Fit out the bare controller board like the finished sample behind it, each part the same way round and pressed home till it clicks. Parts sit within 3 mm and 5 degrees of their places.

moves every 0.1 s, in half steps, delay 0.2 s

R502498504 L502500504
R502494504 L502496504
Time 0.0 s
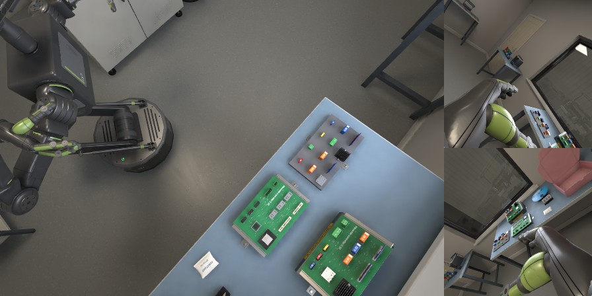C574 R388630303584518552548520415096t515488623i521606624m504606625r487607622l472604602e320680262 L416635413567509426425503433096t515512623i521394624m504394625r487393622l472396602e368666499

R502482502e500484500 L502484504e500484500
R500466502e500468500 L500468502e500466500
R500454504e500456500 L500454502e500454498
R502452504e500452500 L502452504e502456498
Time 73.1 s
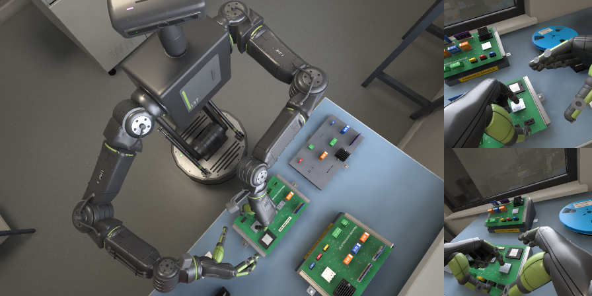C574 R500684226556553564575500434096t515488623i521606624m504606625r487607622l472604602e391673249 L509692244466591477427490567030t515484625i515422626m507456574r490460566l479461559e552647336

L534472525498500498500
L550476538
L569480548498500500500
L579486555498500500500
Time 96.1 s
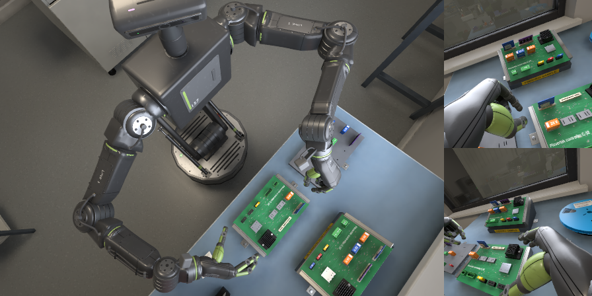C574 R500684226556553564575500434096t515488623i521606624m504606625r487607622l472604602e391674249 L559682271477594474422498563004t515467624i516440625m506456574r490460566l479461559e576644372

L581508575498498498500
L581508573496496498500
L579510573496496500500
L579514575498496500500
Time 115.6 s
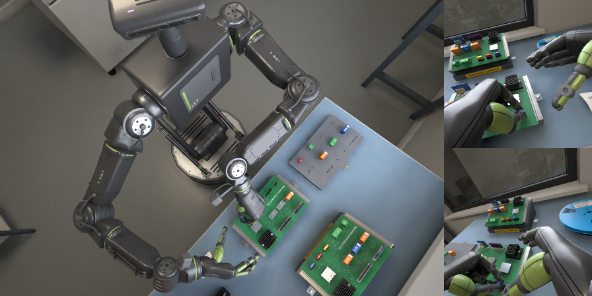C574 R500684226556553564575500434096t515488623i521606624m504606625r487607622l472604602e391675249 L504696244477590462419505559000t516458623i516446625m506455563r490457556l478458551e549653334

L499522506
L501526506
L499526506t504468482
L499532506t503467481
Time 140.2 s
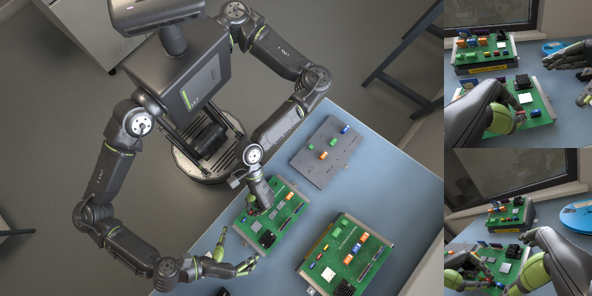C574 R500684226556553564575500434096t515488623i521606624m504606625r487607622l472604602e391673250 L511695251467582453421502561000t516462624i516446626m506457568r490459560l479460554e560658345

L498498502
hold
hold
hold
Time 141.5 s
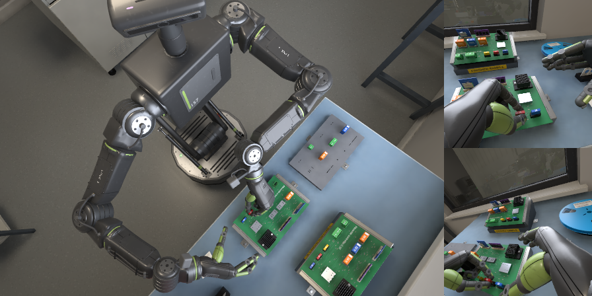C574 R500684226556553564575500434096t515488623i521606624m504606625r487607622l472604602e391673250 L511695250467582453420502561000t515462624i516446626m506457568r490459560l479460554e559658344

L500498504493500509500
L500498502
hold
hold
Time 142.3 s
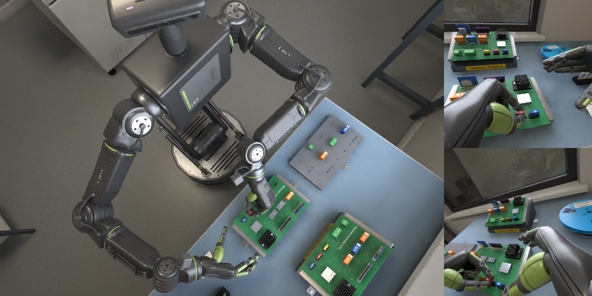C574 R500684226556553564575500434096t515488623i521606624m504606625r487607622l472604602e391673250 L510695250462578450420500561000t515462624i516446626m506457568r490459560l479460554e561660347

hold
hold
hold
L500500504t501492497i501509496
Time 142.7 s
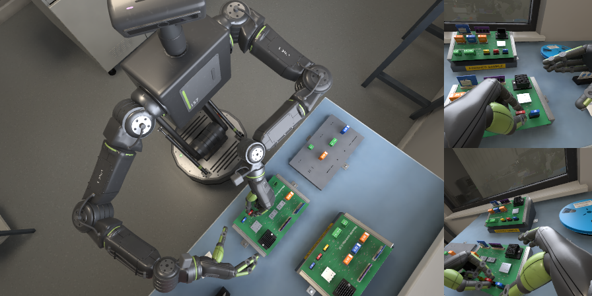C574 R500684226556553564575500434096t515488623i521606624m504606625r487607622l472604602e391673250 L510696250462578450420500561000t516462624i516446626m506457568r490459560l479460554e561661347

Lt502485495i503517493m500499499
L500500504t503476490i505524488m500499498r500499498l500499499
L500500504t502483493i503518492m500500497r500499497l500499498
L500506504t502482493m500500497
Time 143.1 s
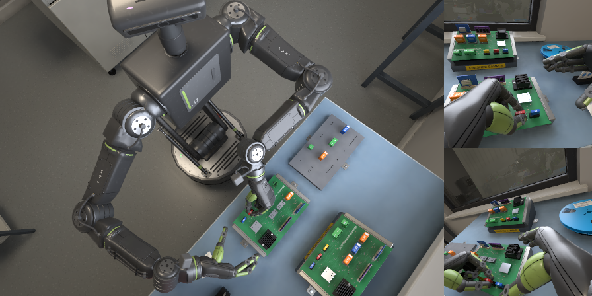C574 R500684226556553564575500434096t515488623i521606624m504606625r487607622l472604602e391673250 L511696250462578450420500561000t516461624i516447625m506456567r490458560l479460554e561661347

L500510504t503479491i504522489m500500497r500499498l500499498
L498508502t501475489i501526486r500499498
Lt501472486i502529483m500499498
Lt503469484i506532481
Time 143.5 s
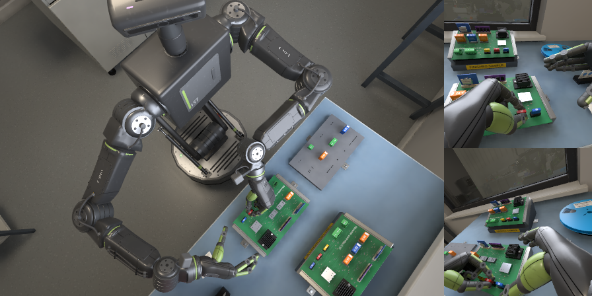C574 R500684226556553564575500434096t515488623i521606624m504606625r487607622l472604602e391673250 L511697251462578450420501561000t518461624i519447625m506456564r490457557l478458552e561661347

Lt504466481i507534478
Lt504469484i507532481
L500502504t502476489i505525486l500500499
L500500504t501484494i503518492m500500499r500499499
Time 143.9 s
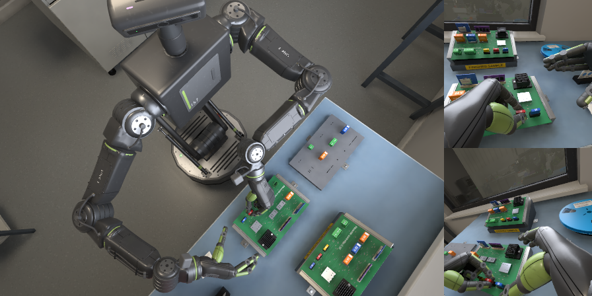C574 R500684226556553564575500434096t515488623i521606624m504606625r487607622l472604602e391674250 L511697250462578450420501561000t517460624i517447625m506455563r490457556l478458551e561661347

L500500502t500490497i502513495
Lt500493498i501509497
L500498502t500495498i500507497
L498498502502500498500t500496499i501505498m500500502r500501501l501501501
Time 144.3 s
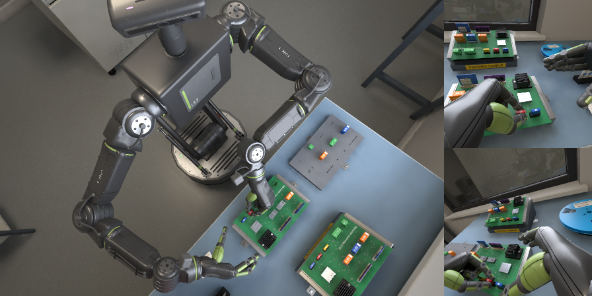C574 R500684226556553564575500434096t515488623i521606624m504606625r487607622l472604602e391673250 L511697250462578450420500561000t516461624i516447625m506455562r490456555l478458550e561661347

L498496502509498493500t500497499i501504498m500501503r500502502l501501502
L498492502517498488500t500497499i501503499m500501504r500502503l501501503
L498490500519498486500t499498499i500502499m500501504r500501504l501501503
L498490498519498486500m500501504l501501503
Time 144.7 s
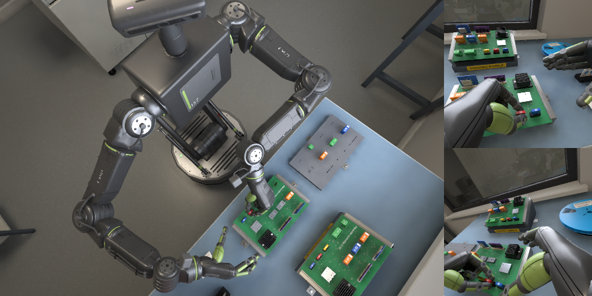C574 R500684226556553564575500434096t515488623i521606624m504606625r487607622l472604602e391673250 L511696250466583455420500560000t516462624i517446625m506456565r490458557l478459552e559658344

L498490500511498491500i500502500m500500504r500501503l500501503
Lm500500503r500501502
Lt501498500i500502500m500500502r500501502l500500502
Lm500500502r500500502
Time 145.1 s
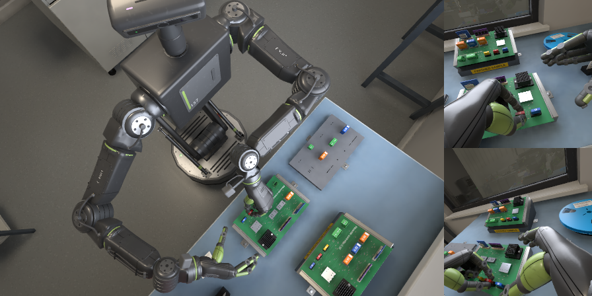C574 R500684226556553564575500434096t515488623i521606624m504606625r487607622l472604602e391673250 L510696250473588462419500559000t515462624i516445626m506456569r490459561l479460555e556654340

Lt501497500i500504499
L500498502t501491497i501509496
Lt502485495i503515494m500500497r500500498l500500498
L500500504t502482493i503517492r500500497
L500500504l501499498
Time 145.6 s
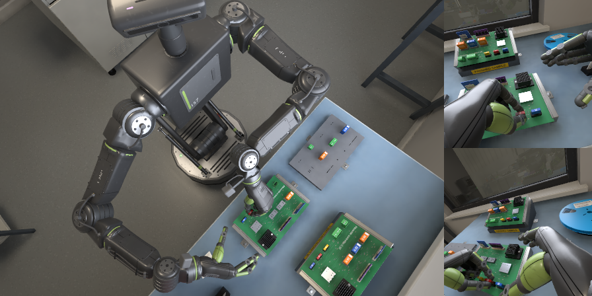C574 R500684226556553564575500434096t515488623i521606624m504606625r487607622l472604602e391673250 L510696250473588462419500559000t515462624i516447625m506456571r490459563l478460557e556654340

L502502504i503517493m500500497r500500497l501499498
L502504504m500500497l501499498
L501510506t503481493i504518492m500500497r500499497l500500498
L501514506t503478490i504522489m500500497l500500498
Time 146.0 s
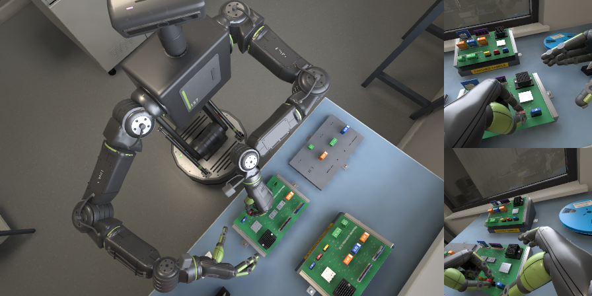C574 R500684226556553564575500434096t515488623i521606624m504606625r487607622l472604602e391673250 L511696250472588462419500559000t516461624i516447625m506456567r490459559l479459554e556654340

L501520506t503474488i505526486
L501524506t503471486i506529484m500499498r499499498l500499499
L501524506t504468483i507532481l500499499
L501526506t504465480i507534478
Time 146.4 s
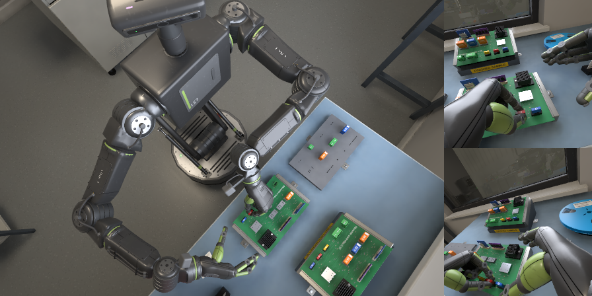C574 R500684226556553564575500434096t515488623i521606624m504606625r487607622l472604602e391673249 L511697250473588461419501559000t516460624i517447625m507456564r490458557l479459552e556655341

L501532506t504464480
L501536506r500499500
L501536506
L501534506
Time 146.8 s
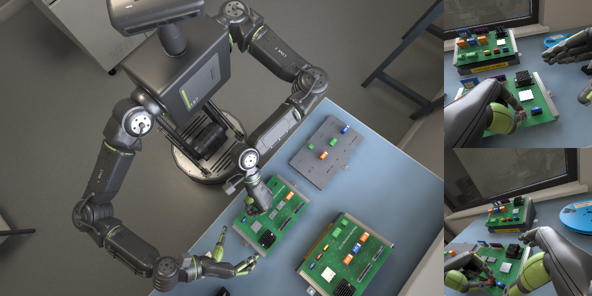C574 R500684227556553564575500434096t515488623i521606624m504606625r487607622l472604602e391674249 L511697250473587460419502559000t517460624i517448625m507455563r490457556l478458551e557655341

L500520504
L500506502
L500500502
L500496502
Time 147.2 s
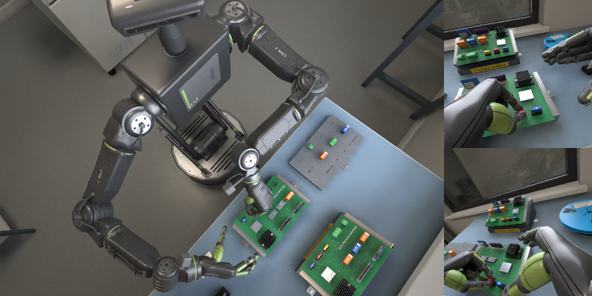C574 R500684226556553564575500434096t515488623i521606624m504606625r487607622l472604602e391674250 L511697250472588461419501559000t516460624i517448625m507455563r490457556l478458551e556655341

hold
hold
Lt502481492i503519491
Lt501500500i500501500
Lt500502500i499498500
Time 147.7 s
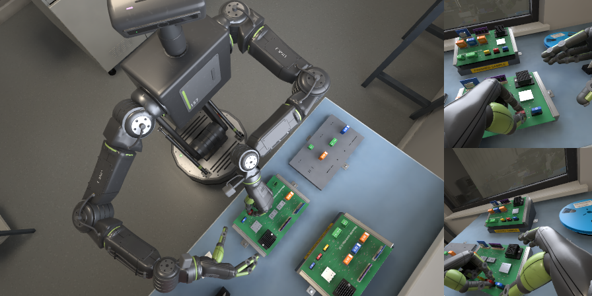C574 R500684226556553564575500434096t515488623i521606624m504606625r487607622l472604602e391673249 L511697250472588462419500559000t516460624i517448625m507455563r490457556l478458551e556654340

Lt500504500i499496500
Lt499510499i498490499m500500502r500501502l500501501
Lt499513500i498486500m500500504r500500504l500500503
Lt499509500i498489500m500501504r500501505l500501503
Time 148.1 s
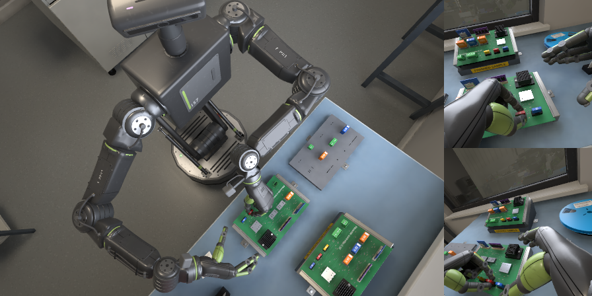C574 R500684226556553564575500434096t515488623i521606624m504606625r487607622l472604602e391673250 L511697250473588462419500559000t516464624i517445625m507455563r490457556l478458551e556654340

Lm500501507r500501503l501502506
Li500499500m500500504r500503504
Lm500499504r500502504l500500503
L500490504m500500502r500501504l500500502
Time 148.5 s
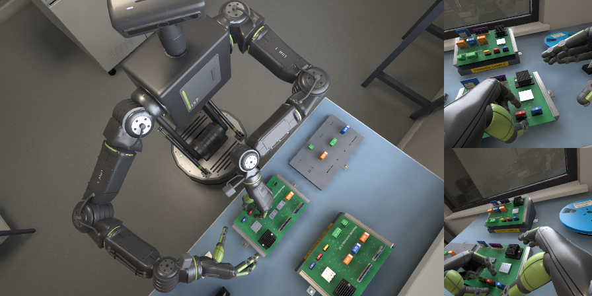C574 R500684226556553564575500434096t515488623i521606624m504606625r487607622l472604602e391673250 L511697250473588462419500559015t515474624i515432625m507456569r490458561l478460556e556654340

L503476506m499500502
L516466517m499500502r500500502
L533464533l501500501
L551470552500502500500m500500502
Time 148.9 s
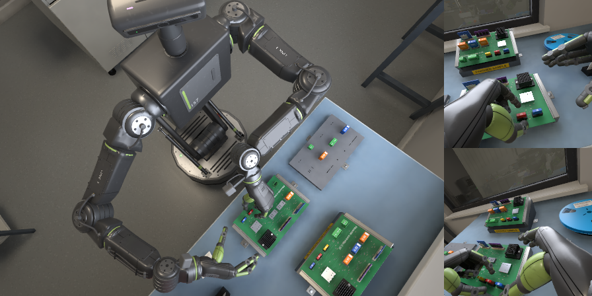C574 R500684226556553564575500434096t515488623i521606624m504606625r487607622l472604602e391673250 L512693252473588462419500559015t515474624i515432625m506456572r490460565l478461559e558652342

L564476566
L573484576500502502500
L575490577
L575496577500502500500
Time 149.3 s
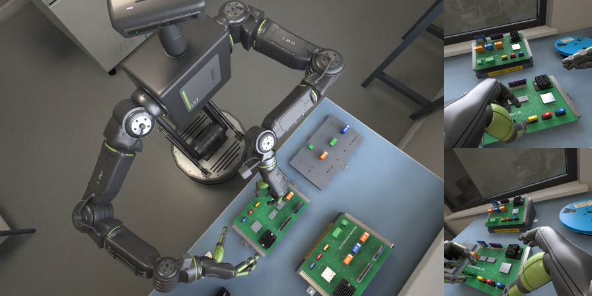C574 R500684226556553564575500434096t515488623i521606624m504606625r487607622l472604602e391673250 L525688265472588462420500560015t515474624i515432625m506456574r490460566l479460559e569649357

L575498577498504500500
L575502577
L576504579
L575508577500502500500
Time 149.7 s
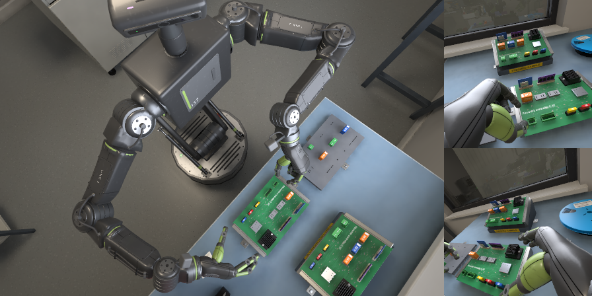C574 R500684226556553564575500434096t515488623i521606624m504606625r487607622l472604602e391673250 L540688279471588462421501561015t515474624i515432625m506456574r490460566l479460559e577650374

L575512577
L573518574500502500500
L569522568
L554528557500502502500
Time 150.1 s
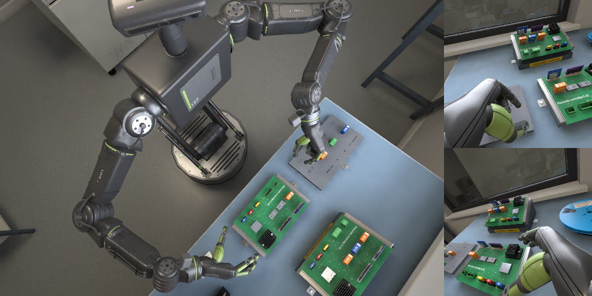C574 R500684226556553564575500434096t515488623i521606624m504606625r487607622l472604602e391673250 L557690296471588462422501562015t515474624i515432625m506456574r490460566l479460559e580651399

L538534541
L522536524
L509532511
L500520504
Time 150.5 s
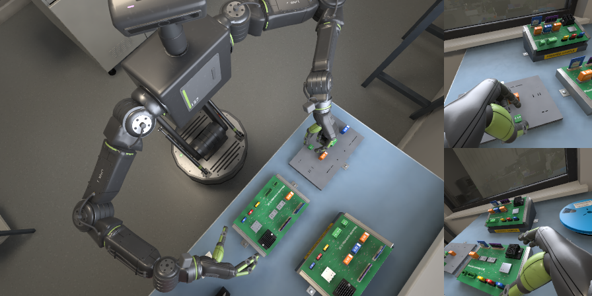C574 R500684226556553564575500434096t515488623i521606624m504606625r487607622l472604602e391674250 L568698307469587462422500563015t515474624i515432625m506456574r490460566l479460559e577654416

L498508500
hold
L498498502
hold
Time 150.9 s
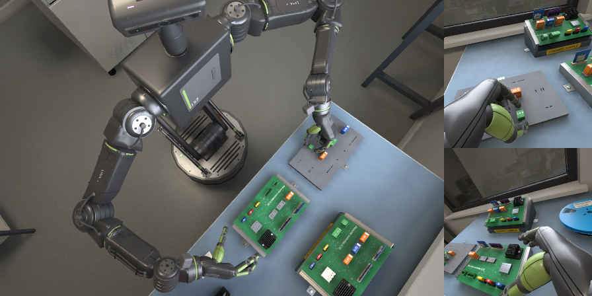C574 R500684226556553564575500434096t515488623i521606624m504606625r487607622l472604602e391674250 L568701307469587462422500563015t515474624i515432625m506456574r490460566l479460559e577655416

Lt500496500i500504500
hold
L498496502i500504500
Lt500497500i500504500
Lt500497500i500504500
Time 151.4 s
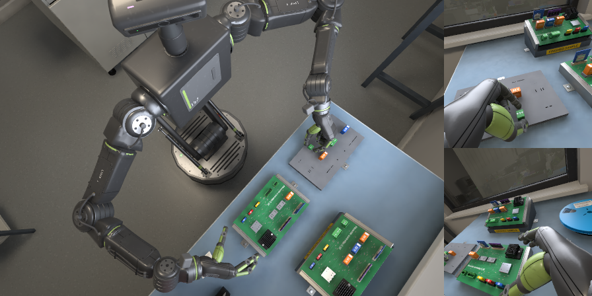C574 R500684226556553564575500434096t515488623i521606624m504606625r487607622l472604602e391674250 L568701307470588462422500563011t515471624i515435625m506456574r490460566l479460559e577655417

Li500504500
Lt500497500i500505500
Lt500497500i501505500
Li500501500
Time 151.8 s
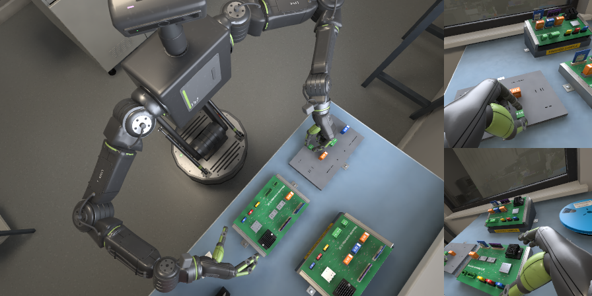C574 R500684226556553564575500434096t515488623i521606624m504606625r487607622l472604602e391674250 L567701307470587462422500563005t515468624i515439626m506456574r490460566l479460559e577655417

Li500504498
Lt500494498i501508497m500500497r500500497l500500498
Lt501491497i502510496
Lm500500497r500500497l501500497
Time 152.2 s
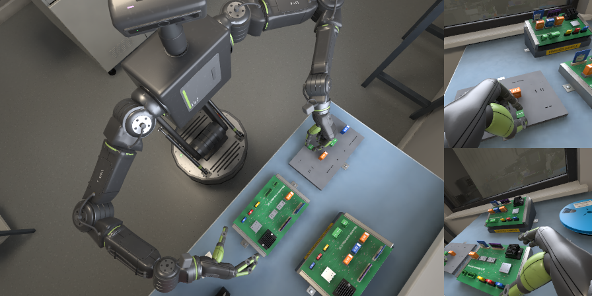C574 R500684226556553564575500434096t515488623i521606624m504606625r487607622l472604602e391674250 L568701307470587462422500563004t515468624i516441625m506456574r490460566l479460559e577655417

Lt501491497m500500497r500500497
Li501509498m500500497r500500497l501500498
Lm500500497r500500497l500500498
L500498502
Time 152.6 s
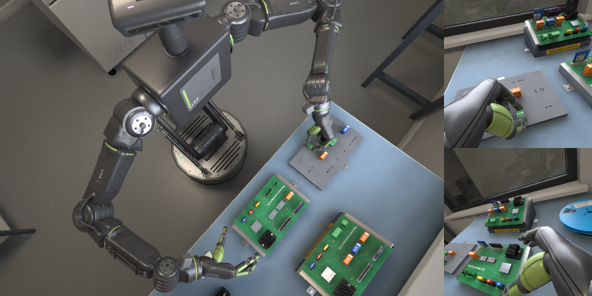C574 R500684226556553564575500434096t515488623i521606624m504606625r487607622l472604602e391674250 L568701307470587462422500563003t515467624i516442625m506456570r490460562l479460556e577655417

Lm500500497r500500497l500500498
L498490502
L498476502m500500497r500499497l500499498
L487462491
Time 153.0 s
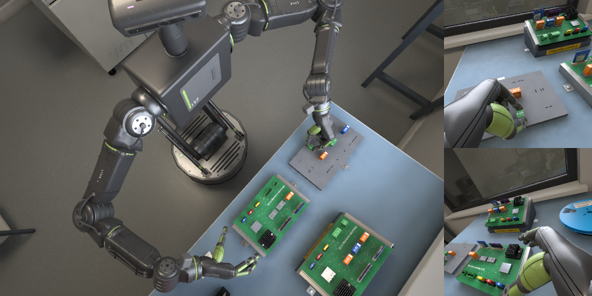C574 R500684226556553564575500434096t515488623i521606624m504606625r487607622l472604602e391674250 L568700307470587462422500563003t515467624i516441626m506456567r490460559l479460554e577655417

L470456475m500500497l500499498e509482463
L450460454e512484437
L436464440t501491498m500499498r500499499l500499499e512484413
L425472431
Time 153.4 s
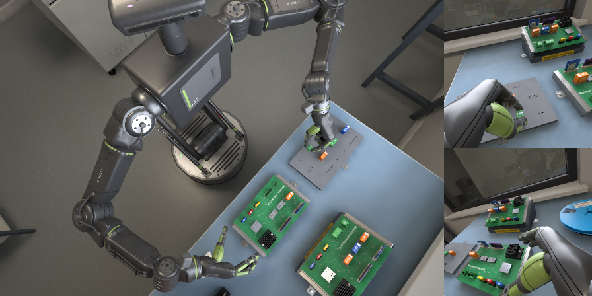C574 R500684226556553564575500434096t515488623i521606624m504606625r487607622l472604602e391673250 L563693303470587462422500563003t515467624i516442626m506455564r490460557l478459552e578653413

L421478429
L423482431r499498499
L428492436
L437502444
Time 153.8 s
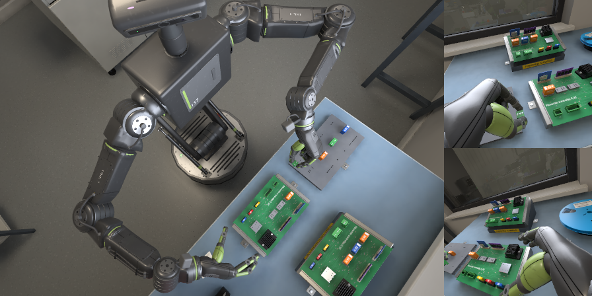C574 R500684226556553564575500434096t515488623i521606624m504606625r487607622l472604602e391674250 L545688285470588463422500563004t515467624i516442626m506455563r490458556l478458551e579650386

L450510454
L465516471
L481520488
L492516497
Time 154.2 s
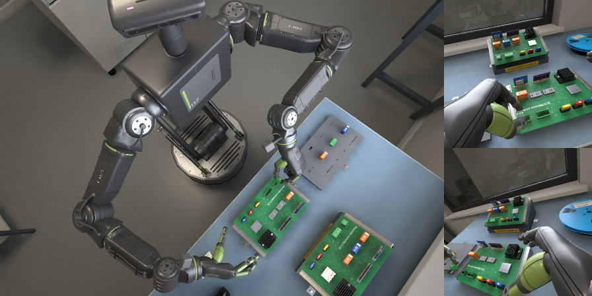C574 R500684226556553564575500434096t515488623i521606624m504606625r487607622l472604602e391674250 L534690275470588463422500563004t515467624i516442626m506455563r490457556l478458551e575652371

L498506500498500500500
L500500502
hold
hold
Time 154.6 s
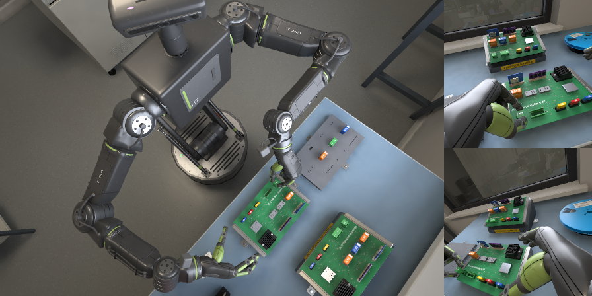C574 R500684226556553564575500434096t515488623i521606624m504606625r487607622l472604602e391674250 L533692274470587462422500563004t515467624i516442626m506455563r490457556l478458551e575653369

L500498504502500500500
L500500504504500502500
L500502504
L500504502
L500506502
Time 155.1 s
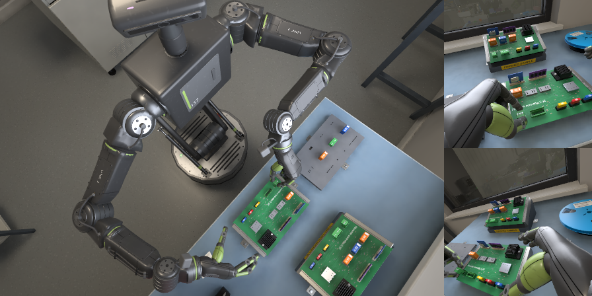C574 R500684226556553564575500434096t515488623i521606624m504606625r487607622l472604602e391674250 L533693274469588464422499563004t515467624i516442626m506455563r490457556l478458551e575653369

L500506502
L500506504
L500506504
hold
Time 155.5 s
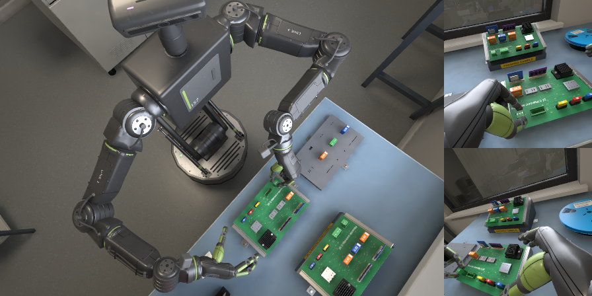C574 R500684226556553564575500434096t515488623i521606624m504606625r487607622l472604602e391674250 L533694274469588464422499563004t515467624i516441626m506455563r490457556l478458551e575654369

hold
hold
Lt501496499i501505499
Lt499500500i500501500
Lt500502500i500498500
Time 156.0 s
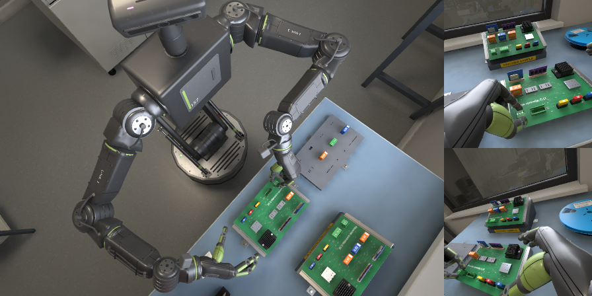C574 R500684226556553564575500434096t515488623i521606624m504606625r487607622l472604602e391674250 L533695274469588464422499563004t515467624i516441626m506455563r490457556l478458551e575655369

Lt500504500i499496500
Lt500507500i499491499m500500502r500501502l500501501
Lm500502507r501503503l500500503
Lt500503500i500495500m500501505r500502506l501502505
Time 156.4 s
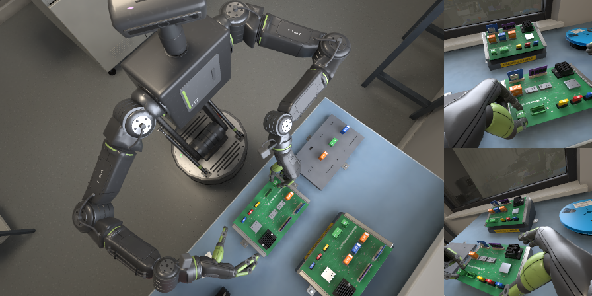C574 R500684226556553564575500434096t515488623i521606624m504606625r487607622l472604602e391674250 L533695274469588464422499563007t515469624i516440626m506455563r490457556l478458551e575655369

Li500499500m500501507r500501504l500501503
L498492502t500499500m500499504r500500503l501502504
L498482502r500499504l501501504
L498478504500502500500m500500502l501501503
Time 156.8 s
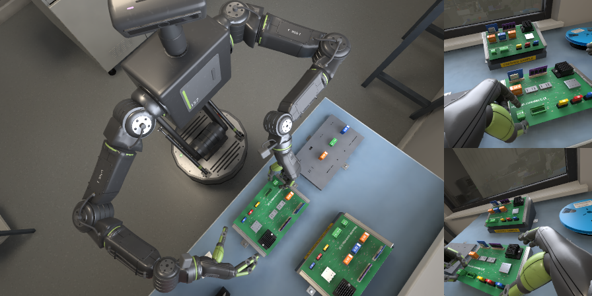C574 R500684226556553564575500434096t515488623i521606624m504606625r487607622l472604602e391674250 L533695274469588464422499563015t515474624i515432625m507456570r490460561l478460555e575654369

L495482507498504500500m500500502r500500502
L491490511498506498500r500500502l500500501
L486496517498510498500m500500502
L488502517498510498500r500500501
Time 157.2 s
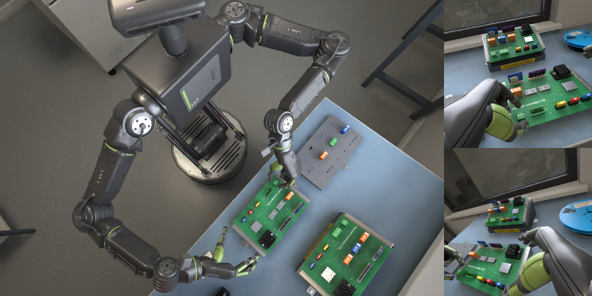C574 R500684226556553564575500434096t515488623i521606624m504606625r487607622l472604602e391674250 L532692275468588464424499564015t515474624i515432625m507456573r490459565l479461559e575653370

L493508511
L498512504
L500516502
L498520504
